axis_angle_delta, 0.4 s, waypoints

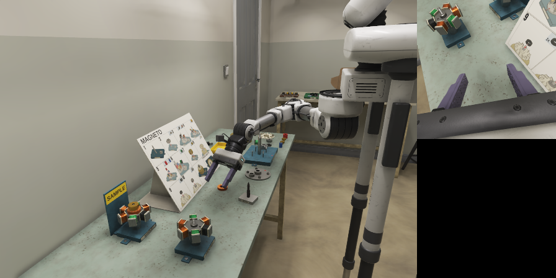R 625 163 96, 26 71 -66, 94 -33 1, 70. Base. Camera 295 989 551, 37 -87 -31, -92 -38 -4

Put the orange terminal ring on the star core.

position: 1.5 -12.8 -4.3; rotation: 0.88 0.48 0.00 1.1
base: 0.0 0.0 0.0
